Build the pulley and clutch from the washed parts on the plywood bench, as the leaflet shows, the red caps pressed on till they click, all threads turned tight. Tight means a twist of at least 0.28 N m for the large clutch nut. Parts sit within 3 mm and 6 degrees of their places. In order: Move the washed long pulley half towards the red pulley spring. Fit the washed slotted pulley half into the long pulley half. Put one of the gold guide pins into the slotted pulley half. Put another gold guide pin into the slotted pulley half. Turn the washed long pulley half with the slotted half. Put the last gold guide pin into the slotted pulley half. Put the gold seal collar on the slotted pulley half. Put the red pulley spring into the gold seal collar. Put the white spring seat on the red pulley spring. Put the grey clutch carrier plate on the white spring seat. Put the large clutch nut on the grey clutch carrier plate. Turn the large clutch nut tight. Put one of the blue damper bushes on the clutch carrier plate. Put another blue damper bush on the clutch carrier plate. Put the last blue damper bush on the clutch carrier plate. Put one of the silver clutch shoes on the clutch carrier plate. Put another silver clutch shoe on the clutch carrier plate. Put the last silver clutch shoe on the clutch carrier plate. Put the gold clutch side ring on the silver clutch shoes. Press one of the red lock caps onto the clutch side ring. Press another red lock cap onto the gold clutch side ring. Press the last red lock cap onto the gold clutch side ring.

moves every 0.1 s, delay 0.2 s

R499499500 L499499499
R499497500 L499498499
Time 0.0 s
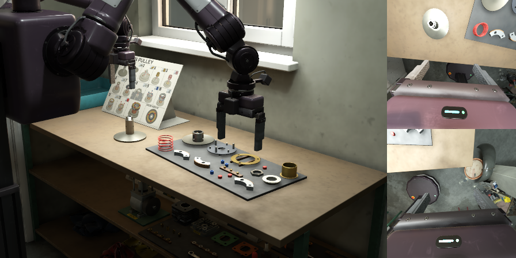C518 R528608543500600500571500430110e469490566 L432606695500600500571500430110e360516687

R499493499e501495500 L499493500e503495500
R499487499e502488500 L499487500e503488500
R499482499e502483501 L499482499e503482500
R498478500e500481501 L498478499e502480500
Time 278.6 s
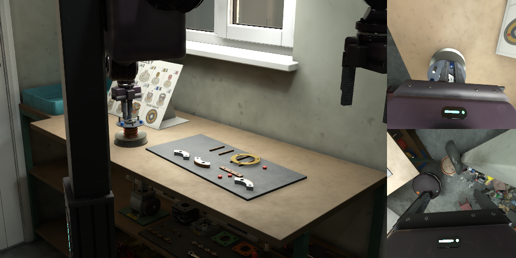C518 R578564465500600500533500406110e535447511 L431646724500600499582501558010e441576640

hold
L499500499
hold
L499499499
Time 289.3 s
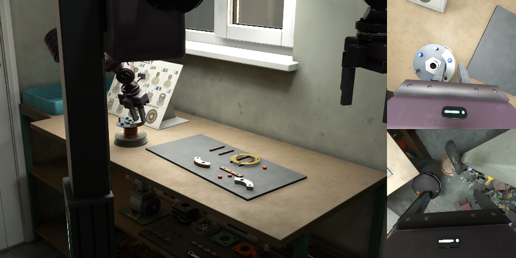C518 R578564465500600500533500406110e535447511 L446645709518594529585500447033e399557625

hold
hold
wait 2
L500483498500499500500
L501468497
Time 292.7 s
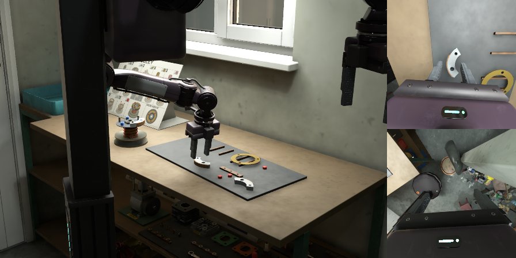C518 R578564464500600500533500406110e535447511 L504658649491598515583499555045e425577619

hold
hold
L498500501
hold
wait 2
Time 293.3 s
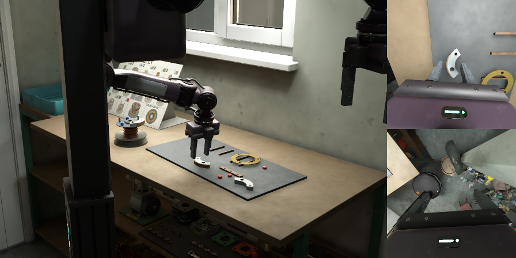C518 R578564464500600500533500406110e535447511 L504658650491598515583499555045e425577619

L499509500e505501506
L499517500e507502509
L499513501e506502506
L500506500
hold
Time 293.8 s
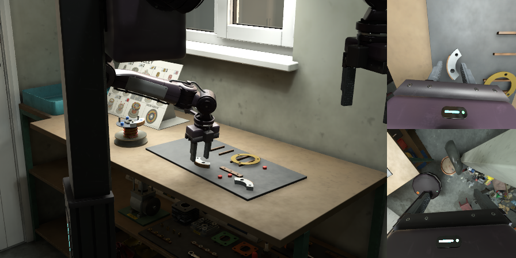C518 R578564464500600500533500406110e535447511 L504662649491598515583500555045e427577621

hold
L499499500500500500460
L499500500500500500460
L499500500500500500460
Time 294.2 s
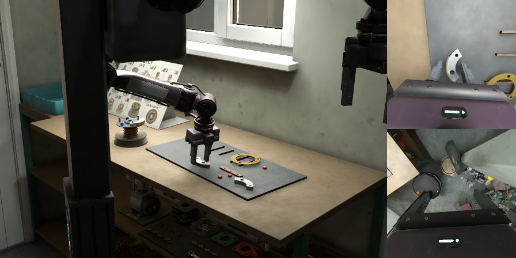C518 R578564464500600500533500406110e535447511 L504663649491598515583500555045e427577622

hold
L499499501500500500460
hold
L499498500
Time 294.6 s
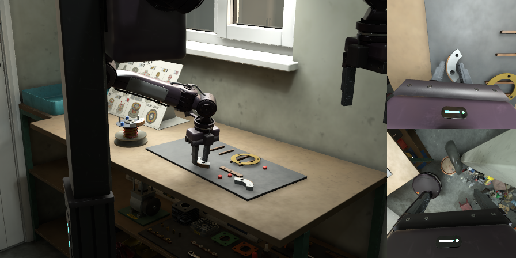C518 R578564464500600500533500406110e535447511 L504663649491598515583500555025e427577622

L499492500
L499486500
L499487500
L499492500
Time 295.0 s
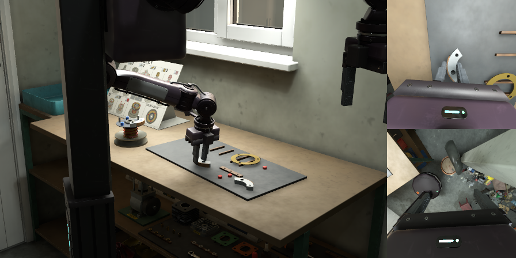C518 R578564465500600500533500406110e535447511 L504661650491598515583500555024e426577621

L499496500
hold
hold
L498485504
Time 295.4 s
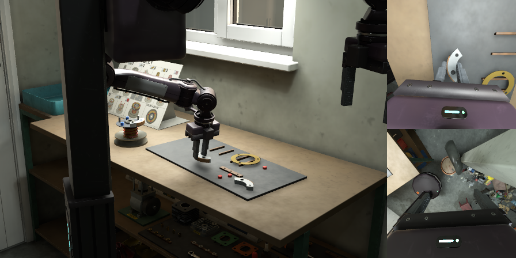C518 R578564464500600500533500406110e535447511 L504658649490598515583500555024e426577620

L496471509501500500500
L493470518502500500500
L491475528503501500500
L489477537503502501500
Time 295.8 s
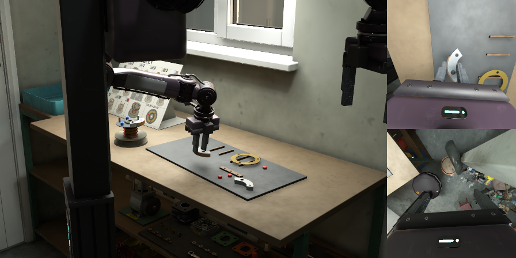C518 R578564465500600500533500406110e535447511 L503650652491598516583499555024e424577617

L486476542504502501500
L483475545505501501500
L480475543504501501500
L478475541504501501500
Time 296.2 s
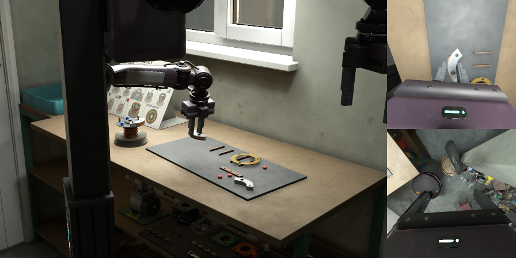C518 R578564465500600500533500406110e535447511 L498640669490597521585497553024e425577615

L475476539503501501500
L472477538503501502500
L468478536503501502500
L465479534502501502500
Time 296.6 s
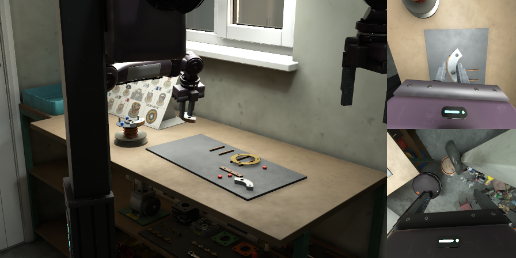C518 R578564465500600500533500406110e535447511 L488630687489596526586496552024e429579612

L462481532e520506500
L459485528500500502500e520505502
L456489524500501502500e516504504
L453492521499501501500e515503505
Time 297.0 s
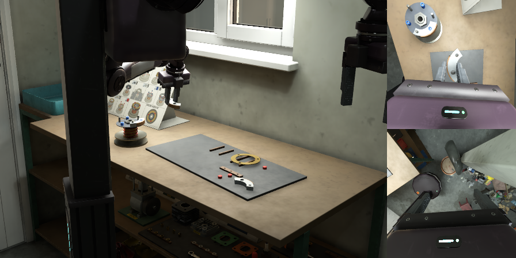C518 R578564465500600500533500406110e535447511 L473621702487595528586497550024e437581611

L450497516498500501500e515502505
L449503510497501500500e512502506
L450508506496501500500e510501507
L452514500495501499500
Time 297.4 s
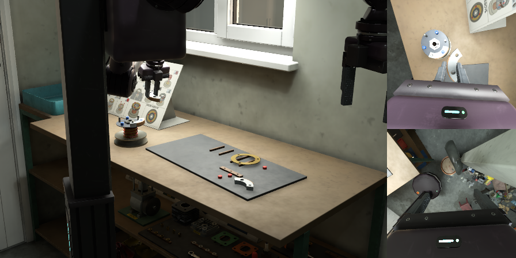C518 R578564465500600500533500406110e535447511 L452619711486596526587499549024e444582613

L454519495495502498500
L462524492496502497500
L471528492496501497500
L482524494
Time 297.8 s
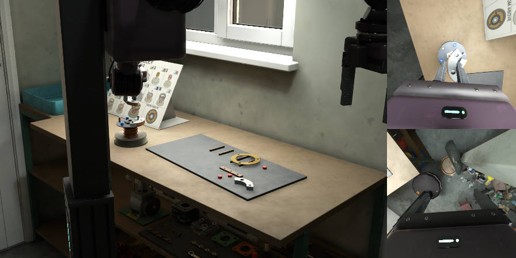C518 R578564465500600500533500406110e535447511 L432627710490598518588500547024e447583615

L492517497
L498510498500500500500
L499505499
hold
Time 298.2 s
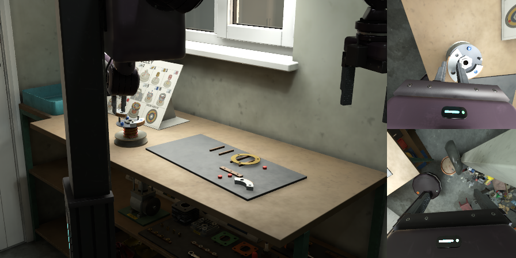C518 R578564465500600500533500406110e535447511 L425637709492598516589500546024e443582614

hold
hold
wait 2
L500499499
hold
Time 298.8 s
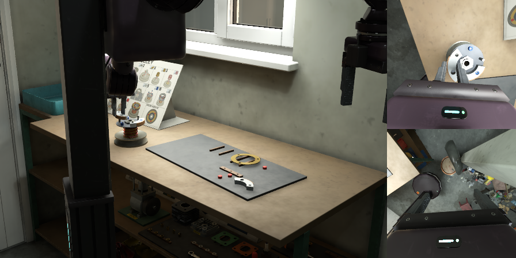C518 R578564465500600500533500406110e535447511 L425638709492598515589500546024e443582614

hold
hold
L500504499
L500508499
L499507499
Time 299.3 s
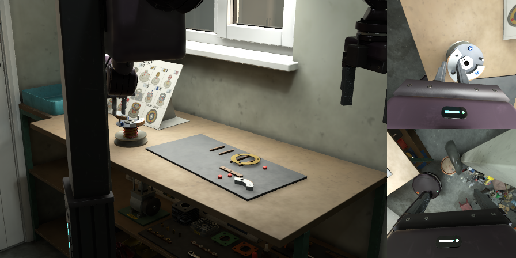C518 R578564465500600500533500406110e535447511 L426639708492598515589500546024e442582614

L499504499
hold
hold
hold
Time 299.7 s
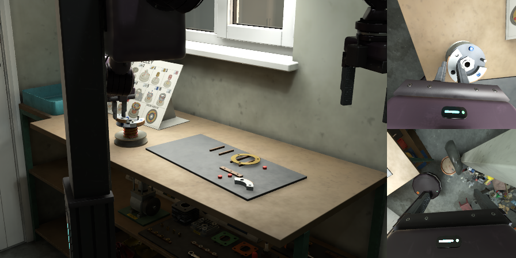C518 R578564465500600500533500406110e535447511 L426641709492598516589500546024e440582614

L499507499
L499513499500500500510
L499510499500500500508
hold
hold
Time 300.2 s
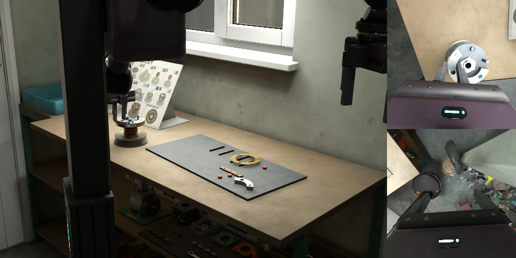C518 R578564465500600500533500406110e535447511 L426645709492598516589500546024e438581614

hold
hold
hold
hold
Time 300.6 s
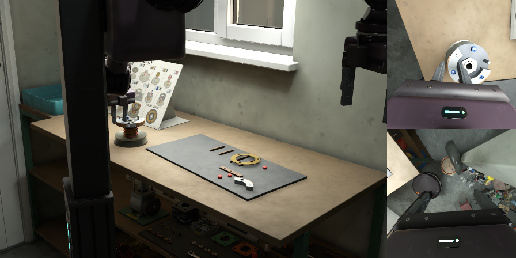C518 R578564465500600500533500406110e535447511 L426645708492598515589500546032e438581614

L501481500
L503466499500500499503
L507471498
L513483497499500500505
L524490497499500499500
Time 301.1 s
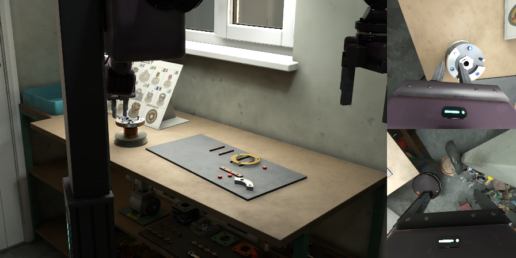C518 R578564465500600500533500406110e535447511 L427636708493598516589499547032e445582614

L534492496499499498505
L544493494498499497500
L550494492498499497500
L552495490498499497500
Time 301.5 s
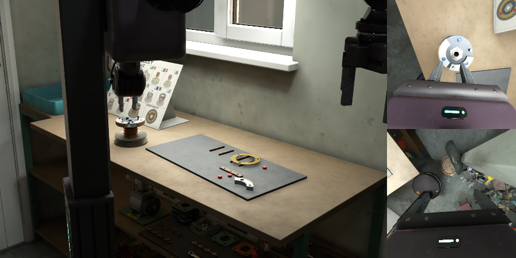C518 R578564465500600500533500406110e535447511 L439632707494599514588498547042e452583613

L551495487498498498503
L549496485498498498500
L548497482498499498500e507500494
L548497480498499498500e506500495
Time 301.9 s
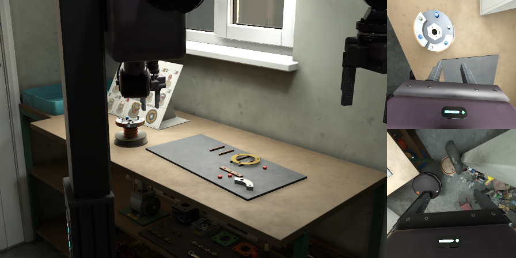C518 R578564465500600500533500406110e535447511 L463630702497599511587497549045e454583609

L548497479498499498500e502499494
L546499475498499499500e498499494
L544499473498499499500e496500495
L543500471498499499500e495500497
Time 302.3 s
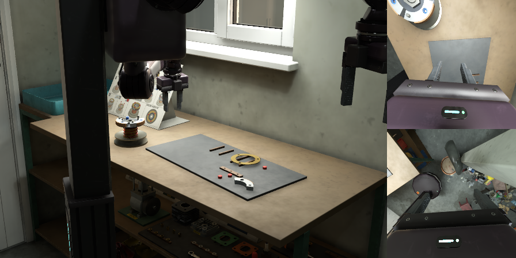C518 R578564465500600500533500406110e535447511 L484629693499600508586497551045e455583606

L541502469498499500500e495500500
L539503468499499500500e494500502
L538504466499499500500
L537505463499499500500
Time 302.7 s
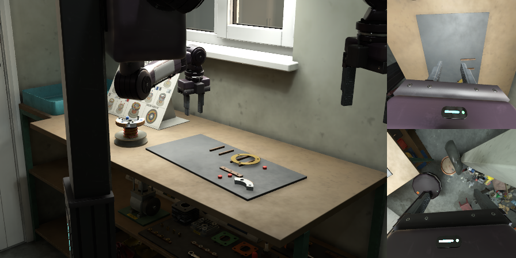C518 R578564464500600500533500406110e535447511 L503629679499600506585498552045e452583605

L534506462499499501500
L531508461499499501500
L530509459500498501500
L527510457501498501500
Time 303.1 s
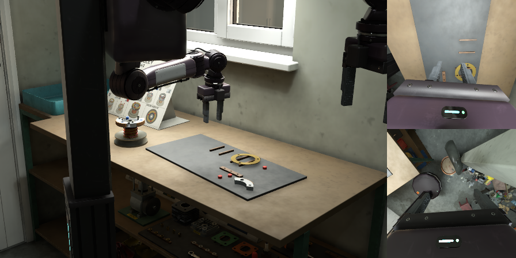C518 R578564464500600500533500406110e535447511 L519632663497600505584500554045e449583608

L524510457501499501500
L521512456501499501500
L520513455501498501500
L517515454502498501500
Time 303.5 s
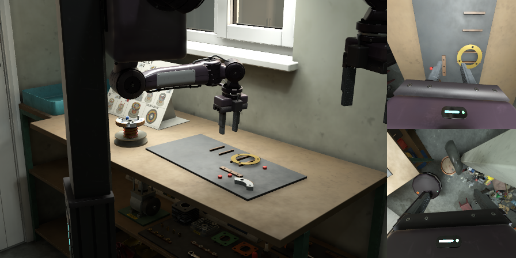C518 R578564464500600500533500406110e535447511 L531636644494600507583501556045e449583614

L514516453502499501500
L510518454503499501500
L507519455503498501500
L505522463503498501500
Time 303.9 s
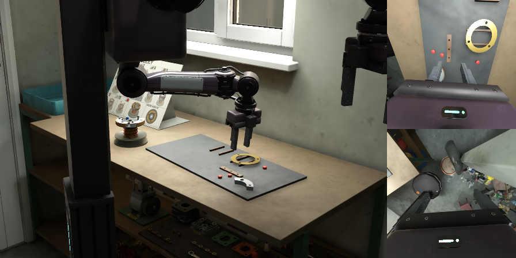C518 R578564464500600500533500406110e535447511 L538644623492599510581501558045e453583619

L503524473
L501520485500500500500
L500514494500500500500
L499508499
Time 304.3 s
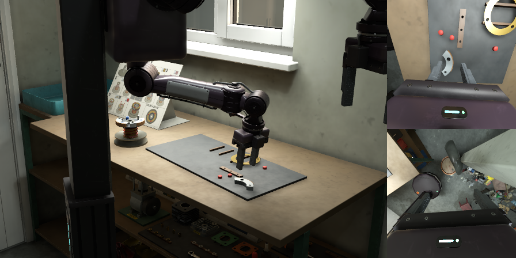C518 R578564464500600500533500406110e535447511 L540654608489598514580500560045e459582619

L499505500
hold
L499500500
hold
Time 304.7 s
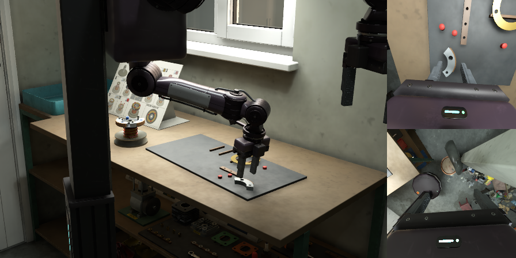C518 R578564464500600500533500406110e535447511 L541658608489598514580500560045e460582619

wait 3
L498500501
L498500502
hold
hold
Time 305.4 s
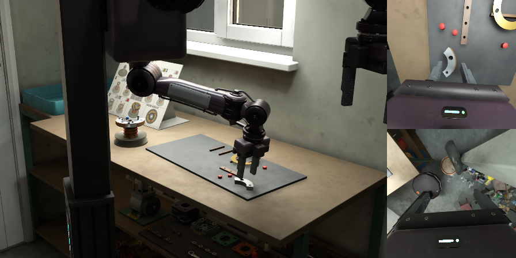C518 R578564464500600500533500406110e535447511 L540658607489598514580500560045e460582619

hold
L499508500
L500516499
L500513499
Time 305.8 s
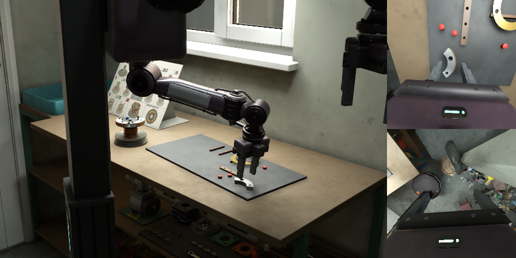C518 R578564464500600500533500406110e535447511 L540659608489598514580500560045e460582619

L499506500
L499502501
hold
hold
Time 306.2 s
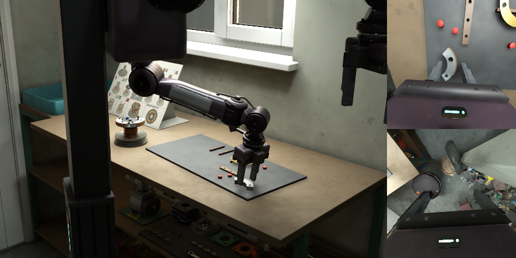C518 R578564464500600500533500406110e535447511 L541663607489598514580500560045e462582619

L499499500500500500460
L499499500500500500460
L499500500500500500460
L499500501500500500460
L499499501500500499472
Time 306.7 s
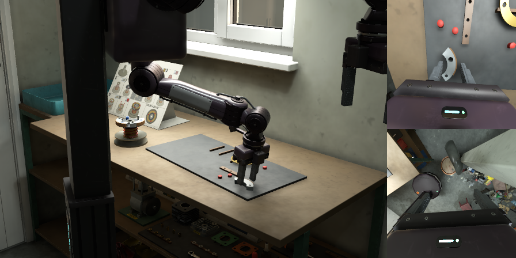C518 R578564464500600500533500406110e535447511 L541663607489598514580500560028e462582619

Le503500503
L498498500
L499492501
L499486501
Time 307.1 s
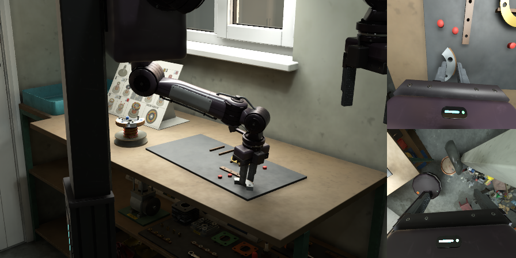C518 R578564464500600500533500406110e535447511 L541663607490598514580499560024e462582620

L499487501
L498491500
hold
hold
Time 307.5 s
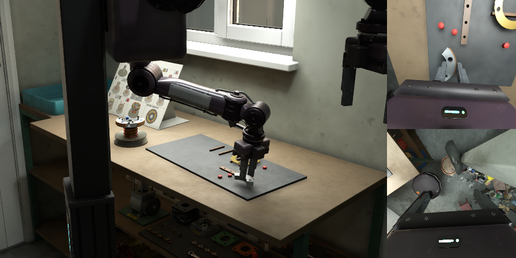C518 R578564464500600500533500406110e535447511 L541658607490598514580499560024e460582620

hold
hold
L498485503
L497473508500499501500
L494475516500497501500
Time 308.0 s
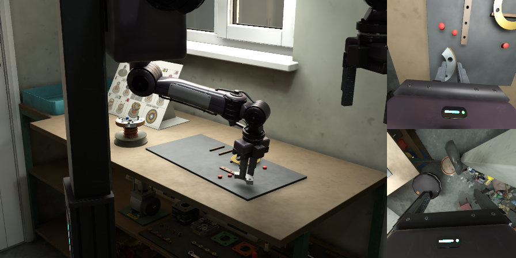C518 R578564464500600500533500406110e535447511 L541658608490598514580500560024e459582620

L491482523500496501500
L488484534500494501500
L486483543500493502500
L484483547501492502500
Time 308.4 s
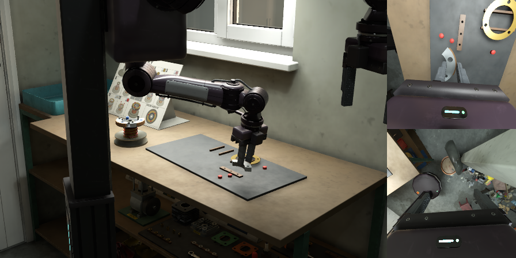C518 R578564464500600500533500406110e535447511 L538647616488598513577501564024e454583620

L482483546501492502500
L480484545501492502500
L478485544501492501500e494500497
L477485544501492501500
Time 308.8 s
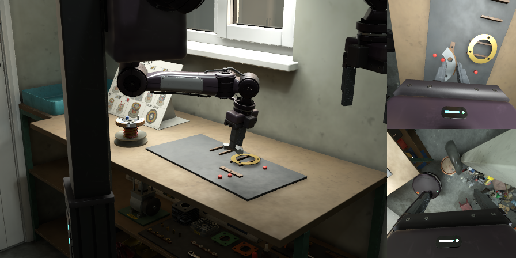C518 R578564464500600500533500406110e535447511 L531640636484598512569502572024e449582620

L476486544500492501500
L474487543500493502500
L472488542500492502500
L471488541501492501500
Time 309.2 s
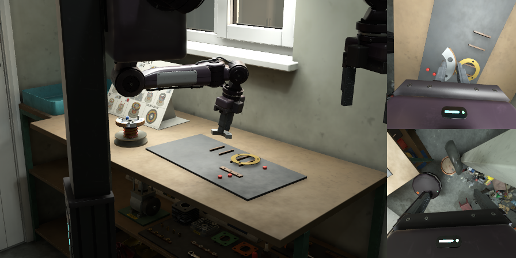C518 R578564464500600500533500406110e535447511 L521634655481598510559503580024e447582618

L469490541501492500500
L468491540501492500500
L467491538500492501500
L465492537500492501500
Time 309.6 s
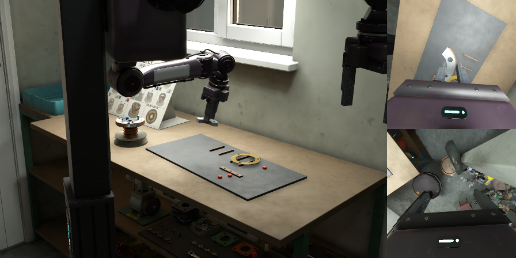C518 R578564465500600500533500406110e535447511 L509630674479597508549503587024e445582619

L464494536500492500500
L463496535501492500500
L461496534501492500500e502499507
L460497532501492500500
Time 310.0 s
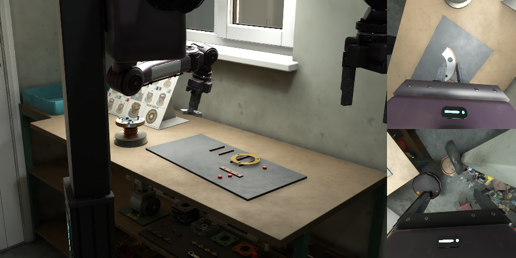C518 R578564465500600500533500406110e535447511 L494627690478597505538504592024e445582621

L459499530500492499500
L458499530501493499500
L457500528501492499500
L456501526501492499500
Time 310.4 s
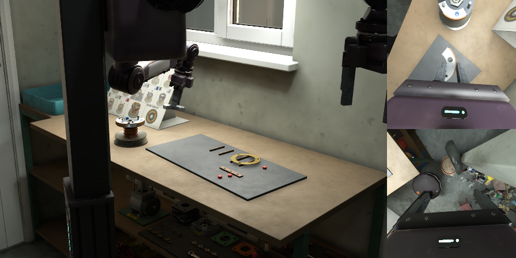C518 R578564465500600500533500406110e535447511 L476627704478598503526503596024e446582624

L455502524501492499500
L454503522501492499500
L454504521501492499500
L456506519501492498500
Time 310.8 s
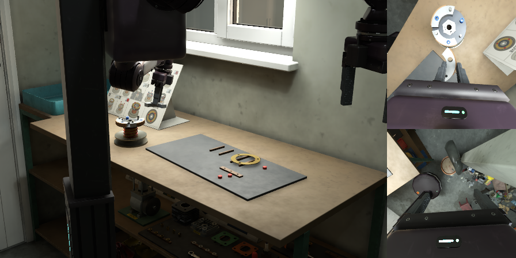C518 R578564465500600500533500406110e535447511 L457628716480598501514502599024e445580629

L460507516501493498500
L471510511501495499500
L483513506501497500500
L492512502
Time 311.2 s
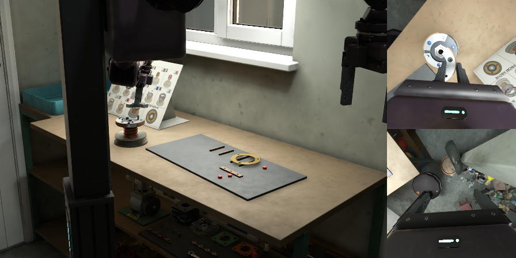C518 R578564465500600500533500406110e535447511 L439632724483599500503501600024e443578635

L497509499
L499506499
L499504499
hold
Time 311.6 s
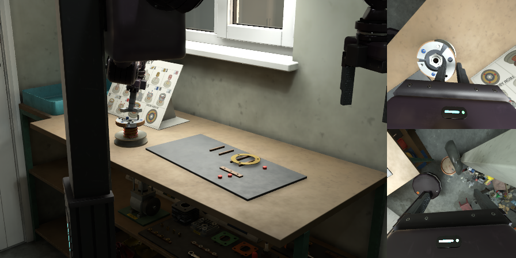C518 R578564465500600500533500406110e535447511 L436637726483598500501500600024e442578635

hold
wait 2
L500499498
L501499497
hold
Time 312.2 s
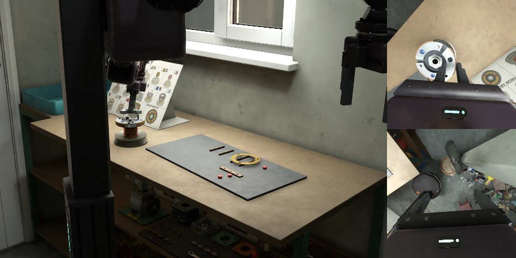C518 R578564465500600500533500406110e535447511 L435638726483598500501500600024e442578635

hold
hold
L499503499
L498507499
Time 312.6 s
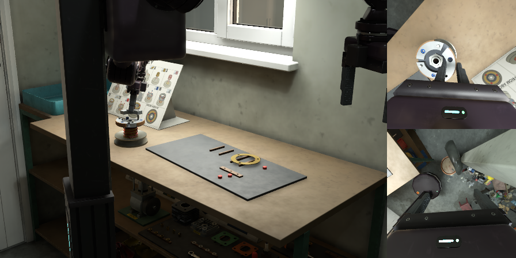C518 R578564465500600500533500406110e535447511 L436638725483598500501500600024e442578635

L498506499
L499503499
hold
hold
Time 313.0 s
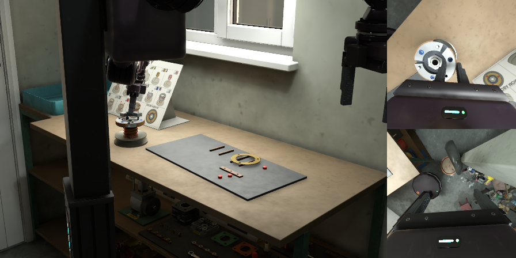C518 R578564465500600500533500406110e535447511 L435641725483598500501500600024e442578635

hold
L500506499
L500513499500499500510
L499510498500500500508
hold
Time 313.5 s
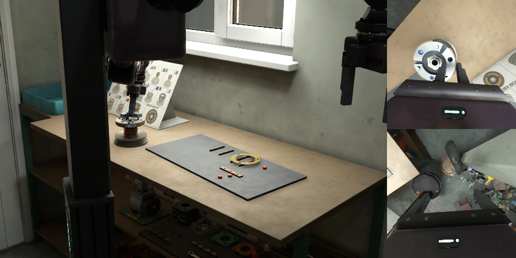C518 R578564465500600500533500406110e535447511 L435643725483598500501500600024e441578636

hold
hold
hold
hold
